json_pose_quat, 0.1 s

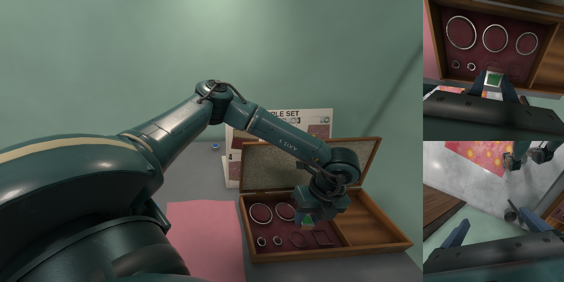R 276 -378 345, 0 0 -100, 0 100 0, 110. L 448 72 107, -1 0 -100, 73 -68 -1, 33. Base. Head 47 37. Camera 88 64 570, 54 59 -60, 74 -68 0
{"right": {"position": [0.276, -0.378, 0.345], "rotation": [0.000, 0.000, -1.000, 0.000], "gripper": 0.110}, "left": {"position": [0.448, 0.072, 0.107], "rotation": [0.004, -0.918, -0.397, 0.004], "gripper": 0.033}, "base": [0.000, 0.000, 0.000], "head": [0.829, 0.650]}

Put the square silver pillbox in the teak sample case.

{"left": {"position": [0.481, 0.035, 0.096], "rotation": [0.001, -0.906, -0.423, 0.001], "gripper": 0.025}, "head": [0.826, 0.649]}
